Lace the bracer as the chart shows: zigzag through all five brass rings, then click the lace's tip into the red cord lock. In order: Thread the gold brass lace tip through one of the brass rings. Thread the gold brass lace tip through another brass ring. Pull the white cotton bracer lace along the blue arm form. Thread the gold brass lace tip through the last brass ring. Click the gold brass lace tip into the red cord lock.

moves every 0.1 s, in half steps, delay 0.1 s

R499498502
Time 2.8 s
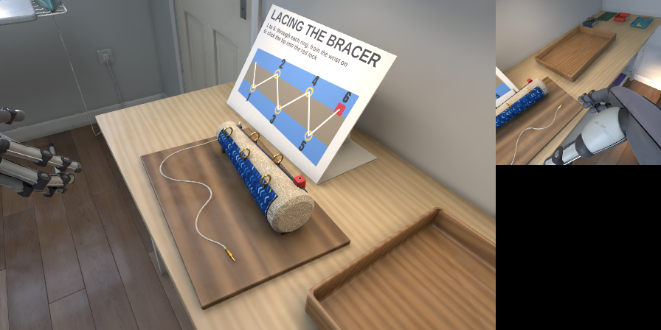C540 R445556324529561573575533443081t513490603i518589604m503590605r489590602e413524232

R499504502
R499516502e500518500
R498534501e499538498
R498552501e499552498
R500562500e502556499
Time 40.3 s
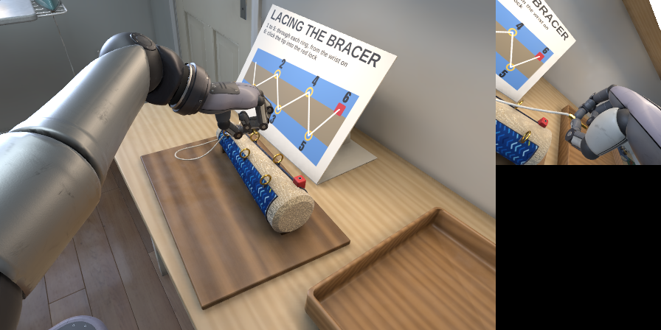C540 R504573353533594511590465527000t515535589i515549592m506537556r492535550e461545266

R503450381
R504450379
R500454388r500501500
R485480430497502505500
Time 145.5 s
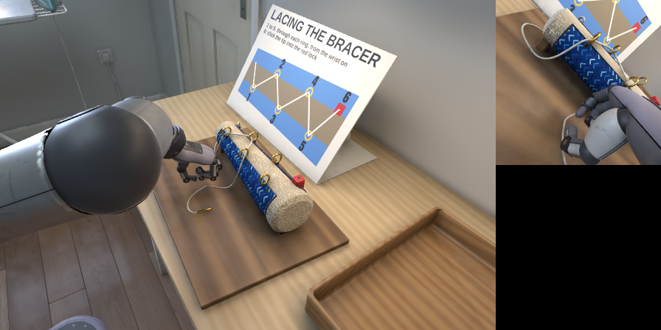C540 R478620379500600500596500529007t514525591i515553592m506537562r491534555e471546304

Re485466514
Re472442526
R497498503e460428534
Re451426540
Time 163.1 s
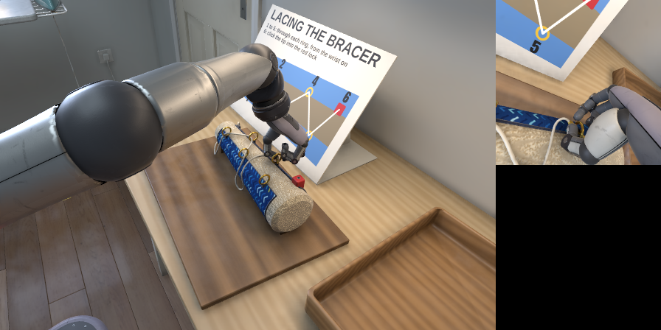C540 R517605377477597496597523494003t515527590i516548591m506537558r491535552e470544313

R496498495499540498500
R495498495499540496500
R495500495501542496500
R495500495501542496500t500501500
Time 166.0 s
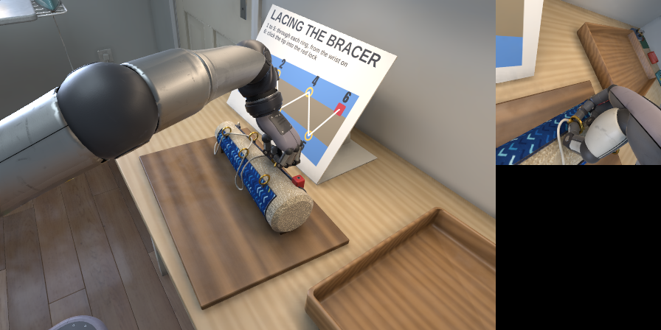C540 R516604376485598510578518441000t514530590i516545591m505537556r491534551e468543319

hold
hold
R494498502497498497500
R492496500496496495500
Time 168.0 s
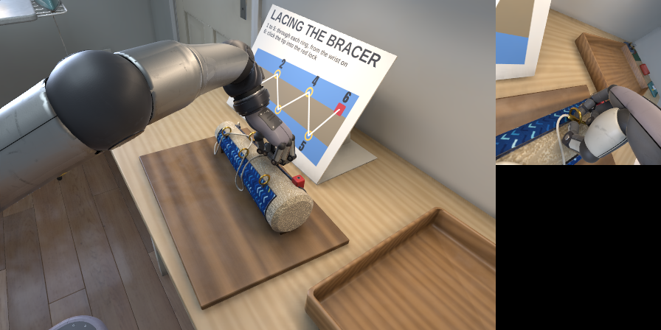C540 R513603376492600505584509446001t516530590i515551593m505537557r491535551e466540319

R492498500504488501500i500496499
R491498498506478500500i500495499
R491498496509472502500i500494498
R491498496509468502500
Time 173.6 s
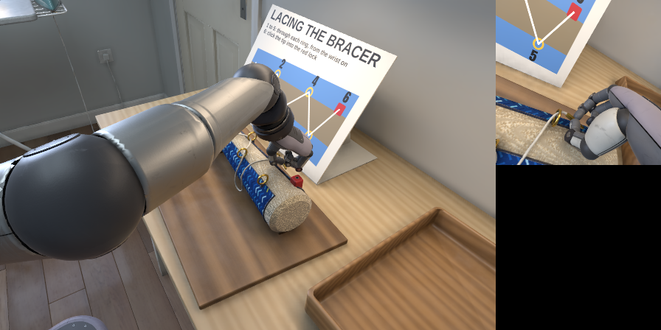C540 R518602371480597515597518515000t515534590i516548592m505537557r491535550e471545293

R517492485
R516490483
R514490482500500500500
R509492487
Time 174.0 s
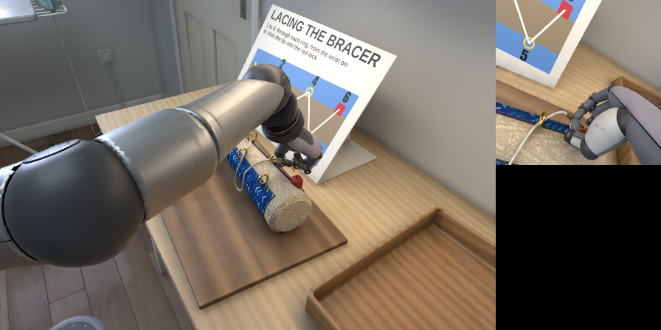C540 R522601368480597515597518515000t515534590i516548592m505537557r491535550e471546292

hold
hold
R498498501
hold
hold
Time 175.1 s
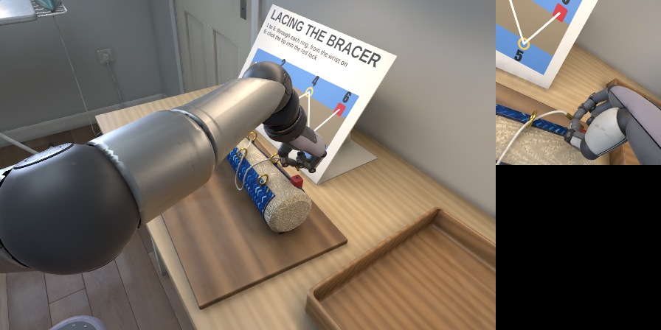C540 R523599366485598514598513517000t515534590i516548592m505537557r491535550e470545290

R471460502490488463500
R457450495490492463500
R439444488489496466500
R419438477492506477500
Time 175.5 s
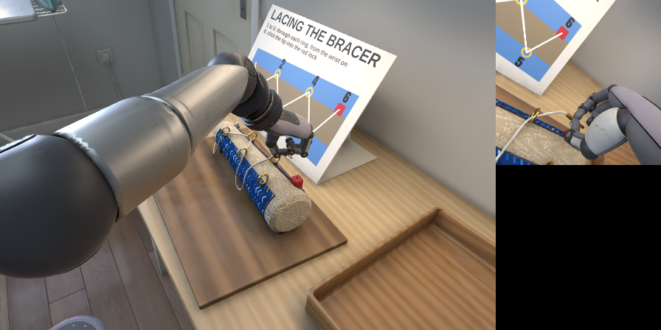C540 R518592366506600508597493524000t515534590i516548592m505537557r491535550e467541286

R406436468495514489500
R400436461497520497500
R397438458498524501500t501503498e475478470
R397444458499526502500i500498499e485490475
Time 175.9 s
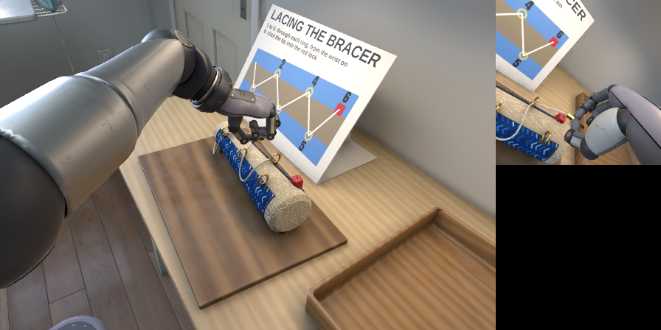C540 R503581361517598504597483518000t515534590i516548592m505537557r491535550e462536280

R401458463499526504500m500500499r500500499e488492487
R433512481498526509500t500504498i500497499e500494508
R466570503498526515500m500500498r500500498
R492610517499526519500
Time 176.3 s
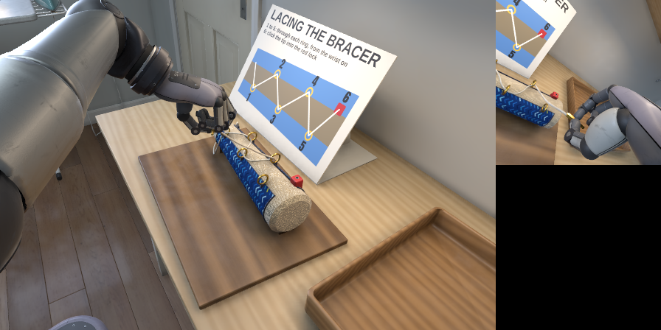C540 R487574354516599501599484503000t515534590i515548592m505537556r491535550e460534277

R504622522501524518500t501503498
R506622521501522518500t501504498
R508618521502520516500
R509614518501518510500r500501500
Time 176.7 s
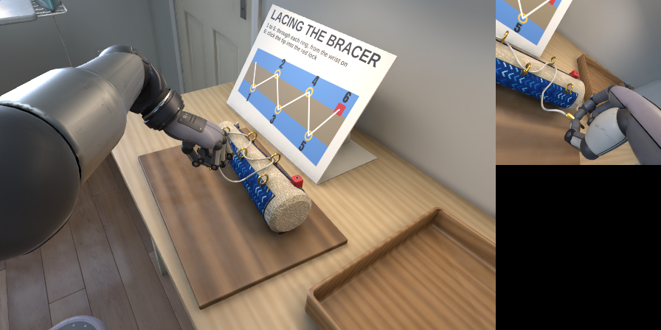C540 R486595357505600499599495488000t515534590i515548592m505537555r491535548e464535286

R512608515502516506500
R511598503501514502500
R508582492501510502500
R500558477t500503498i500498499
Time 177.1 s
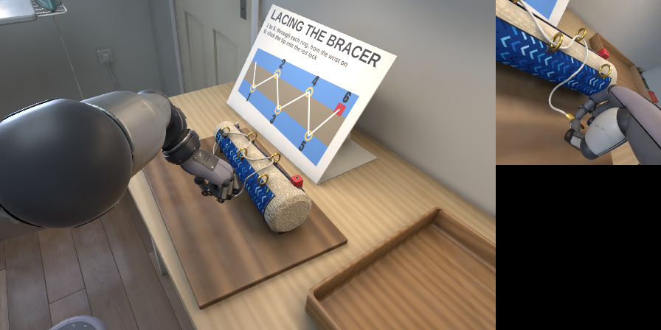C540 R488615360500600499597500477000t515535590i515548592m505537555r491536548e469540296

R493536469t500502498m500500501r500499501
R491524474
R494520485501500498500m500500502r500499502
R496514495
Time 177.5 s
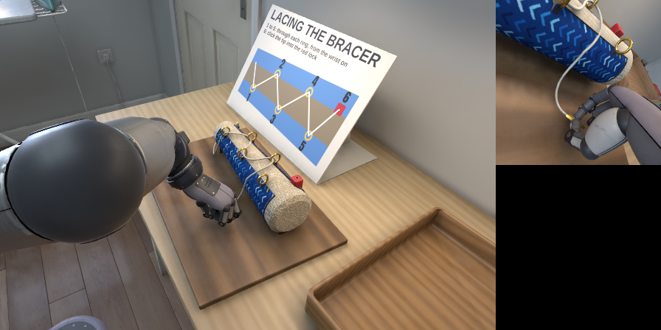C540 R488624355499600500597501475000t515534590i515548592m505537555r491535549e470544295

hold
hold
hold
hold
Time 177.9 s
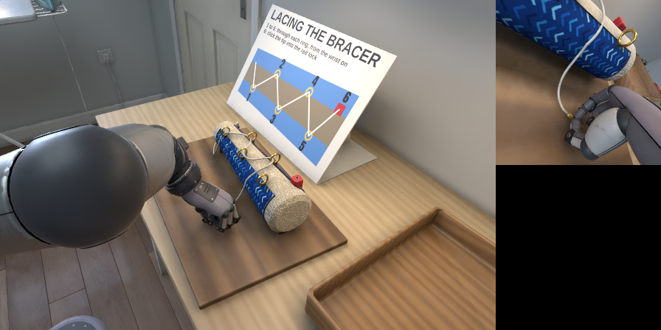C540 R488626354500600500597500475000t515534589i515548592m505537556r491535550e471544295

Rt500501500i500499500
Rt499500500i500499500
Rt500498500i500502500
Rt500497500i500503500
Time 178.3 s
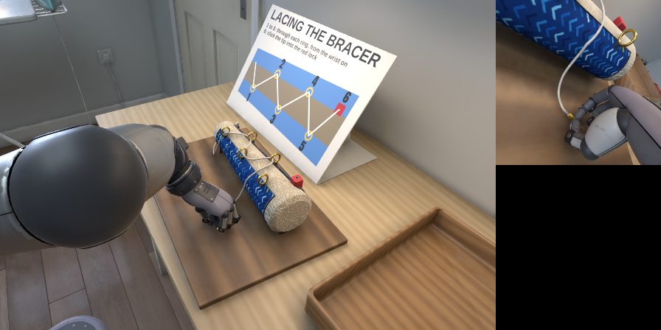C540 R488626354500600500597500475000t514534590i515548592m505537556r491535550e471544295

Rt500496500i499504500
Rt500497500
Ri499503500
hold
hold
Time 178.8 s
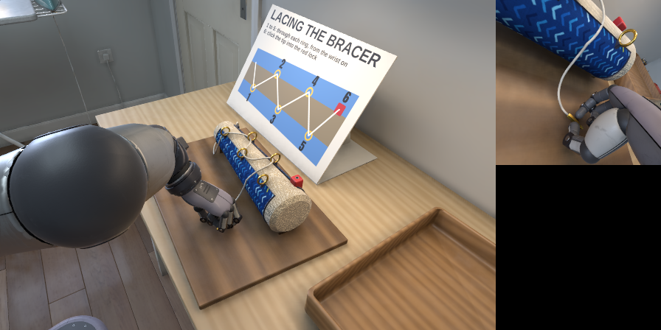C540 R488626354500600500597500475003t514530590i515553592m505537557r491535550e471544295

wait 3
R499498502
R500498506
R501498510t500499500i500499500
R501500512t500498500m500500503r500499503
R501500510t500498501m500499504r500499504
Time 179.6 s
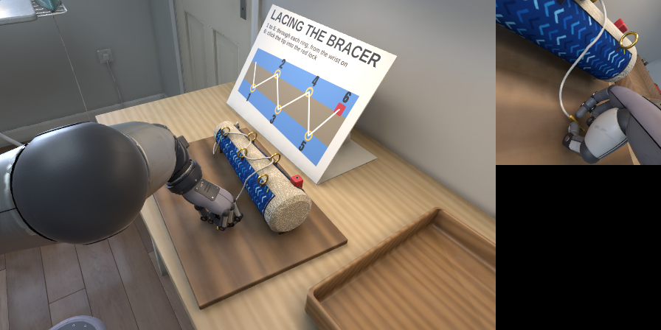C540 R488626355500600500597500475003t514529590i515553592m505537557r491535551e471544296

Rm500500504
Rm500500502
Rm500500501
Ri500499500m500500501
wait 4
R499500502
hold
hold
hold
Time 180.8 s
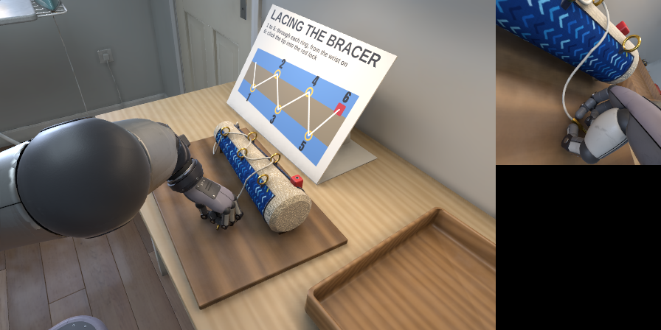C540 R489626356500600500597500475004t514527591i515551591m505537561r491534554e471544297

Rt500504500i500495500m500500501r500500501
R498502501
Rt500504500
Rt500503500i500496500
Rt500503500i500496500
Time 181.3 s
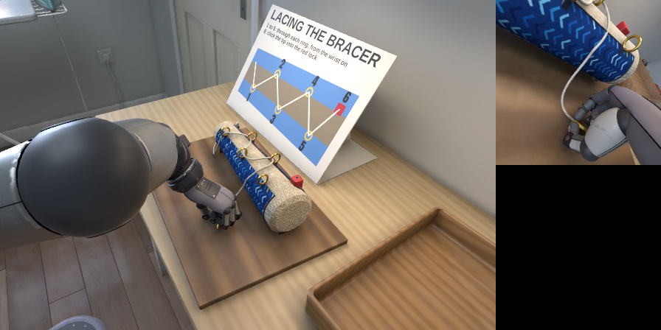C540 R489626357500600500597500475000t514531591i515547591m505536562r491534555e471544297

Rt500500499i500499500
Rt500501498i500498499m500500498r500500498
Rm500500497
Rt501504499i501497499r500500497
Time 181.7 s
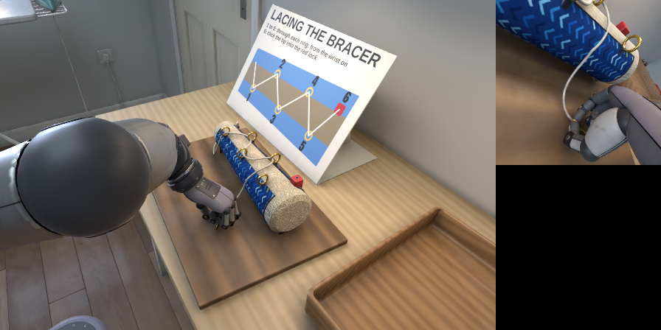C540 R489626357500600500597500475000t514531590i516546591m505536562r491534555e471544297

Rt501503499m500500497
Rr500500498
Rm500500497r500501498
hold
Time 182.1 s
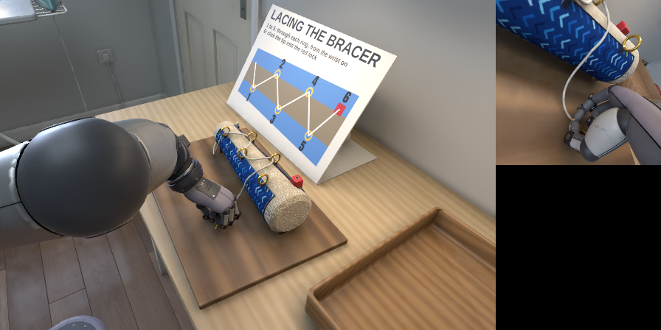C540 R489626356500600500597500475000t515532590i516545591m506537558r491534552e471544297

Rr500501498
R500500500
R500494500
R498486501
R498476501500498500500
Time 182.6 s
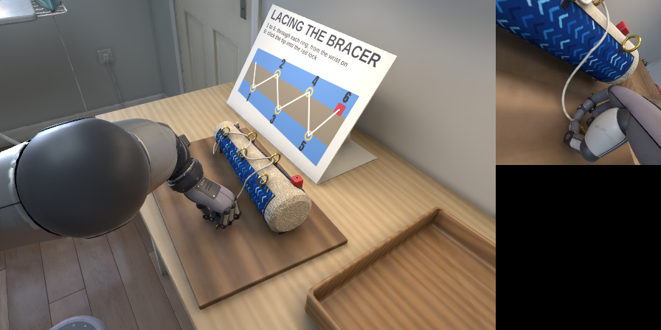C540 R489626356500600500597500475000t515532590i516545592m506537556r491535549e471544297

R499466498499494498500
R501452496499486496500
R502440493500476492500
R506430490501468487500
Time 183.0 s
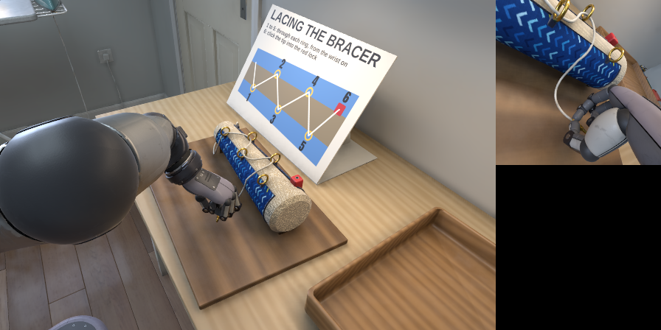C540 R489619356501600500598499480000t515532590i516545592m506537556r491535549e470542294

R511424489500464485500
R518426491499464482500
R525430493500466479500
R532438497501468475500
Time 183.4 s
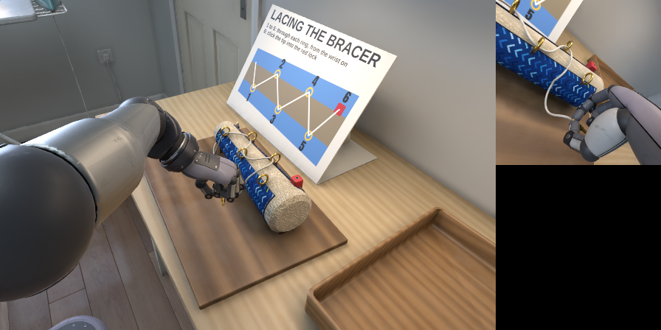C540 R492606354511599502599489502000t515532590i516545592m506537556r491535549e466540282

R539444498503468474500
R539452498501472475500
R536460496502476477500
R527468499501480481500
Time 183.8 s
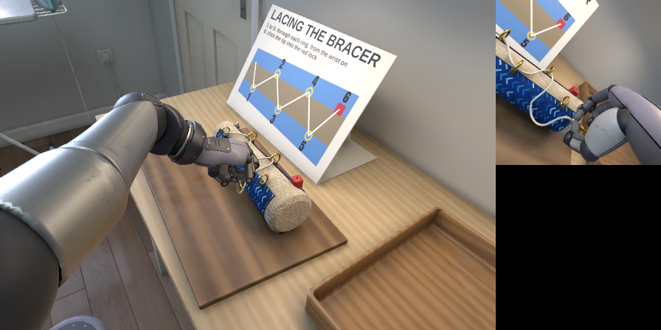C540 R499596354525597507594474520000t515532590i516545592m506537556r491535549e463543273

R519478501502486485500
R511486501
hold
hold
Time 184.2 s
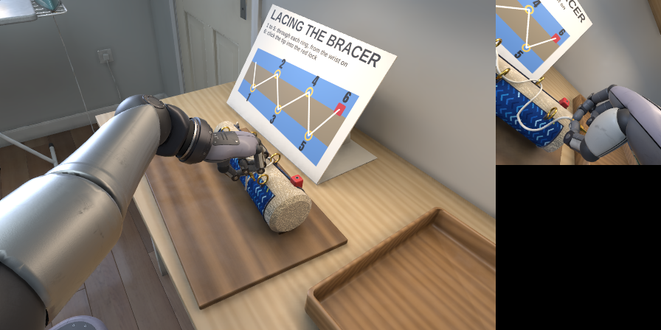C540 R503593354532594510590466528000t515532590i516545592m506537556r491535549e462546268

R498500501499500498500
hold
hold
R497504513503498497500
R497508528509498493500
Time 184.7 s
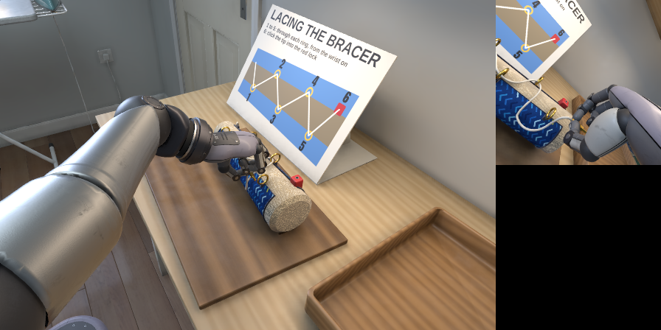C540 R503593353533594510590466528000t515532590i516545592m506537556r491535549e462546268

R496514547513498488500
R497518557516498483500e522494550
R503526557516498483500e524496556
R511532549513498488500e523502552
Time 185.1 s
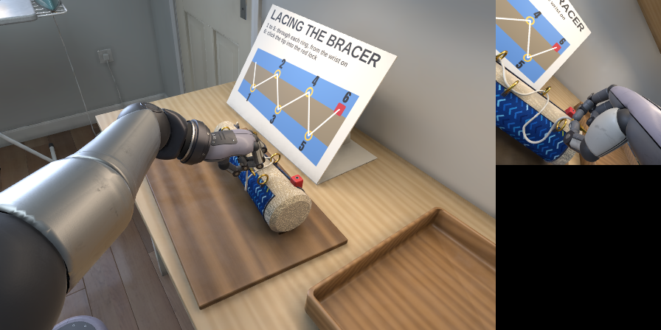C540 R503595360539591516587458526000t515532590i516545592m506537556r491535549e465544274

R515532533
R515528517
R510516506
hold
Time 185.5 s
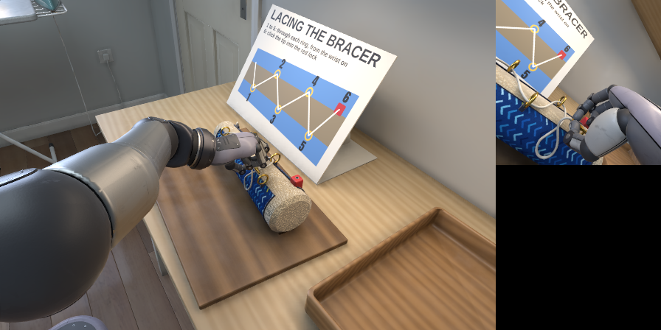C540 R506601367543588522585452524000t515532590i516545592m506537556r491535549e468544282

R500500500
hold
hold
R504500491t500502500i500497498
R507502481t500501500r500500501
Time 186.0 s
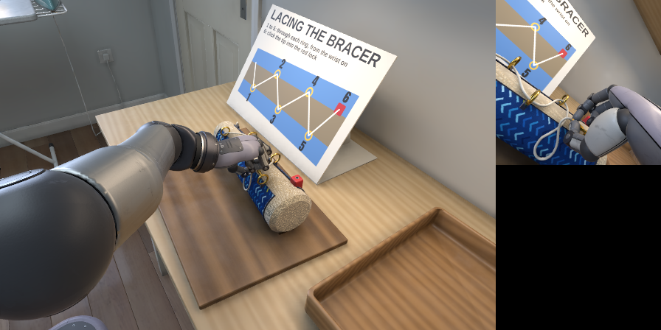C540 R507602367543588522585452524000t515532590i516545592m506537556r491535549e468545282

R510504476i500498498m500500501
R509504479i500498499
R509500487r500500501
R507498494m500500501
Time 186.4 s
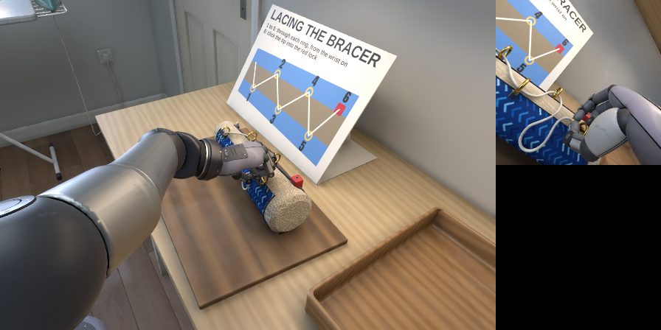C540 R509603363543588522585452524000t515532590i516545591m506536557r491535550e468547278

R508496498502502499500r500499501
R506496500504506499500m500500501
R504496501504508501500i500499499
R504498501502508501500m500500501r500500501
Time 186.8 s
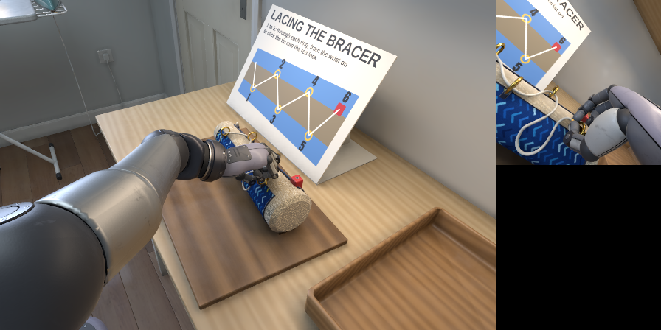C540 R510602363544587522585452522000t515531591i516545591m506536558r491534551e467547277

hold
hold
R500498500
hold
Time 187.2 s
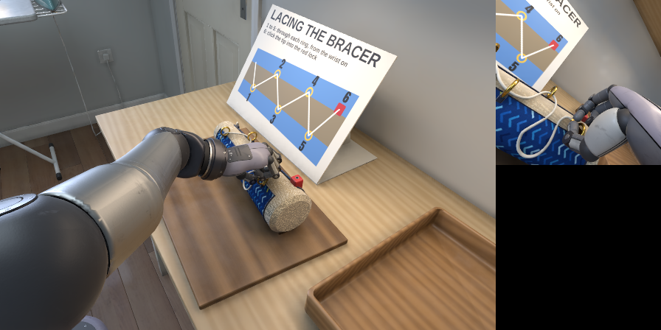C540 R511602363544587522586452519000t516531591i516545591m506536558r491534552e468547278

hold
R502496501t499501500
R504496501t499500500i500500501
R506496500t500499500i500502500
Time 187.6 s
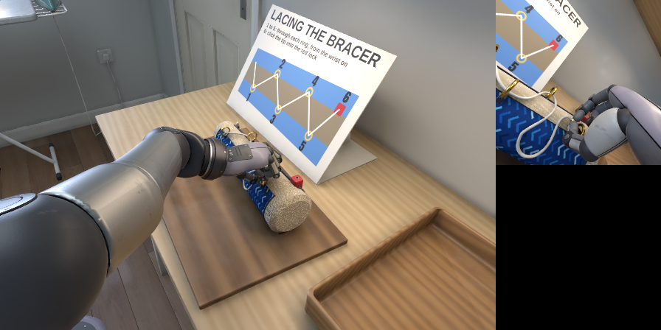C540 R511602363544587522586452519000t516530591i516545591m506536558r491534552e468547278

Rt500498500i500503500
hold
R500498500502502501500t499500499
R499500498509510504500
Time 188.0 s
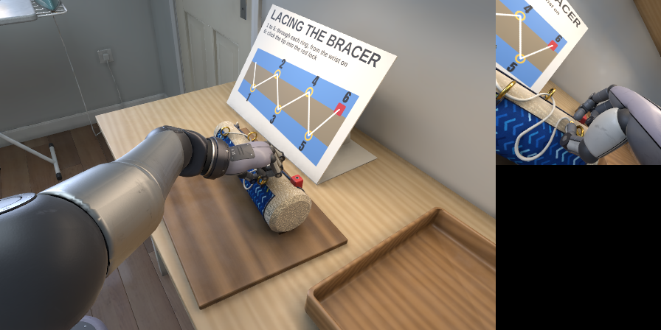C540 R512602363543587522586452519003t517527592i516548591m506536558r491534552e468547278

R499500496517520508500
R499502496524526510500t498501499
R501500496526530512500
R498502494526530512500t498502499
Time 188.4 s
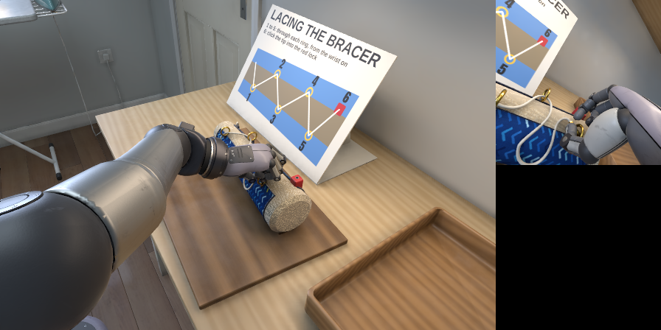C540 R511602362542587526590456503003t516527591i516548591m506536558r491534552e468547279

R498502494526530512500
R498502494526530512500
R499502496525530510500
R499502496525530510500
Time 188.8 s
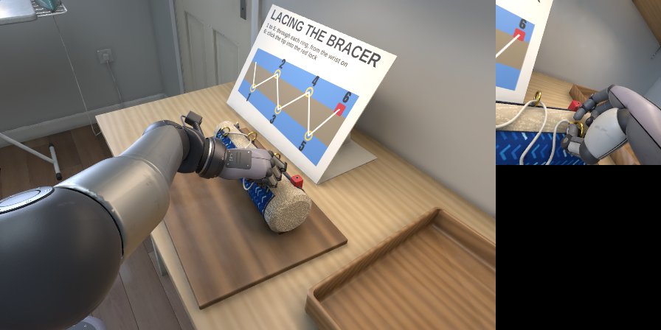C540 R511602362541585533591464479003t515527591i516548591m506536558r491534552e469548281

R499502496525530508500t500503500
R499502496527530507500
R499502496527532507500
R499504496527532507500
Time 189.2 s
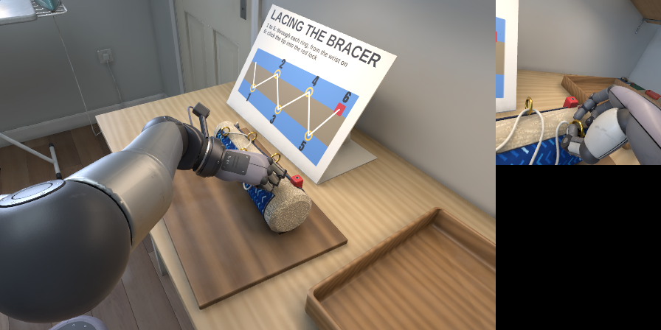C540 R511602361544581538587474457003t515527591i516548591m506536558r491534552e470548283

R499504496524530506500t501504499e507510509
R499502498516520504500
hold
hold
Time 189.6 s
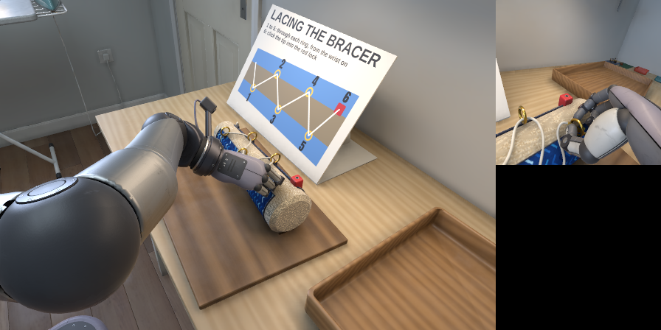C540 R511603361547578542579483441003t515526592i516548591m506536558r491534552e471550285

Rt501505498
hold
R500500500500500500500t499504498i500496500m500500504r500499503
Rt499502499
Ri500496500
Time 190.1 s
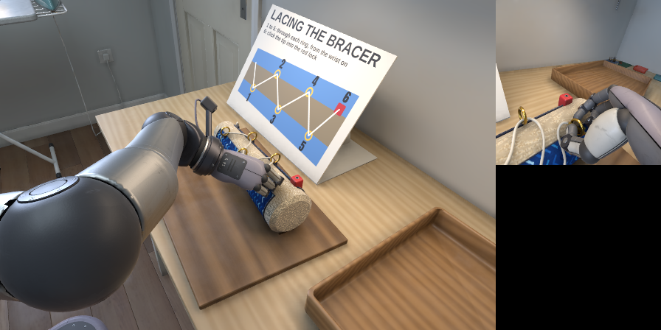C540 R511603361547578542579484441002t515527591i516546591m506536561r491534554e471550286

Rt500503499i500500499
Rt500505498i500499499m500500498r500501499
Rm500500497r501500498
Rr501500497
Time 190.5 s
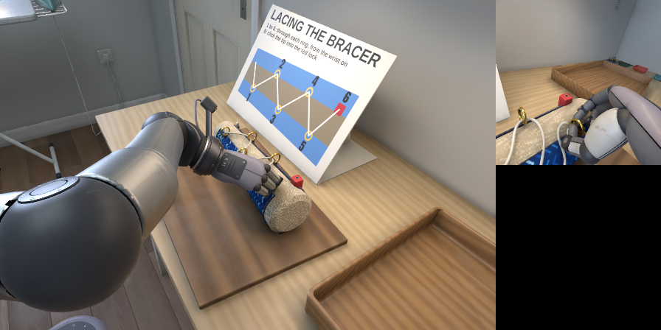C540 R511603361547578542579484441001t515527591i516544591m506536561r491534554e471550286

Rm500500497
Rm500500497r500500498
Rr500501498
Rm500501498
R499500498
Rr499501499
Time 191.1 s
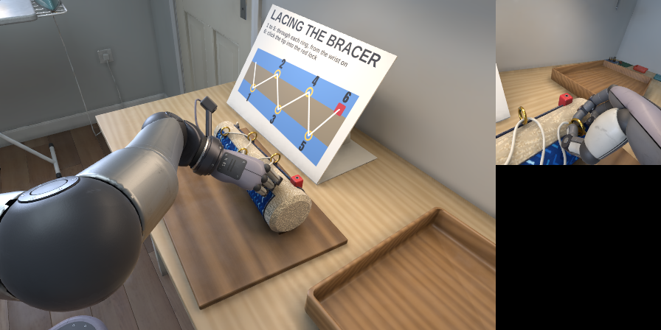C540 R511603361547578542579484441001t514527591i516544591m506537557r492534551e471550286

R498500499
R498500501
hold
R499500502
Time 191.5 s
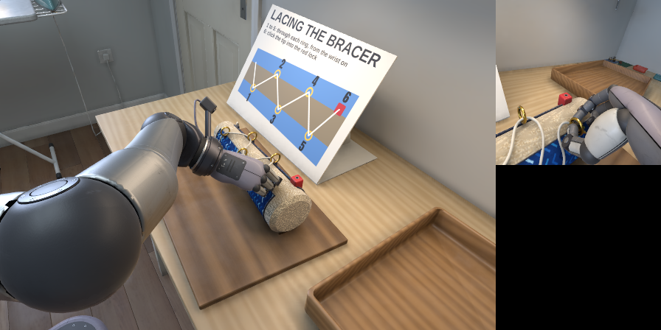C540 R511603361547578542579484441001t514528591i516544591m506537556r491535550e471550286

hold
R497500503
Ri500499499
hold
hold
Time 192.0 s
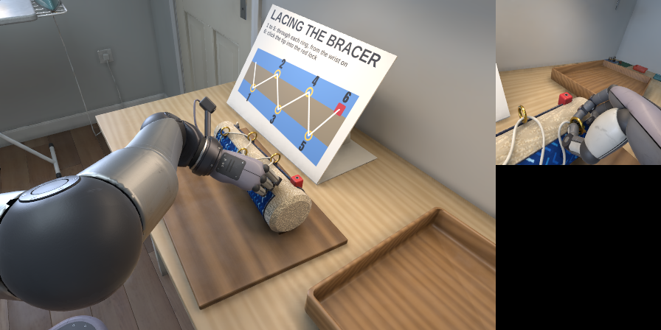C540 R510603361547578542579484441000t514528590i516545591m506537556r491535550e471550286

hold
R496500501497500497500
R494502500496500493500t500502499
R491502498493500491500
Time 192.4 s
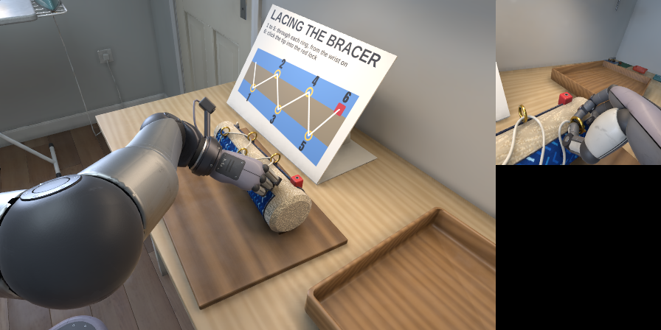C540 R510603361548577541579483441000t514529590i516545591m506537556r491535550e471549286

R489502499493500491500t500501500
R492500500493500491500t500502500i500498500m500499501r500500501
R491502498494500493500
R491502498494500493500
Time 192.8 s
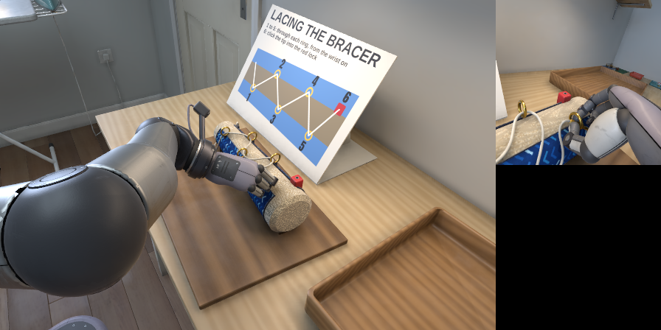C540 R509604360552576538578476442000t514530590i516545591m506537556r491535550e471549288

Ri500497499
R494500500497500497500
R496500499
hold
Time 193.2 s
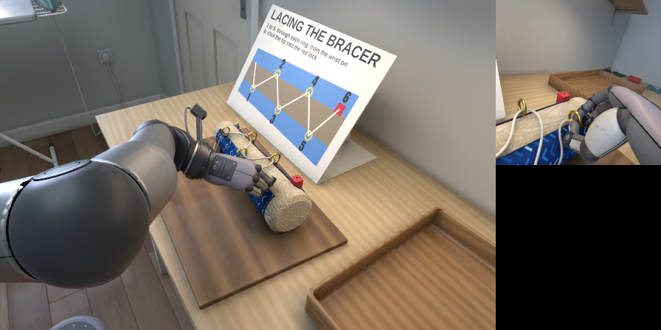C540 R509604360554576537577473442000t515531590i516545592m506536557r491535551e471549289

hold
R492502502i500498499
R488504508t499500500i500499500
R488504508t500498500i500501500
Rt500497500i500502499
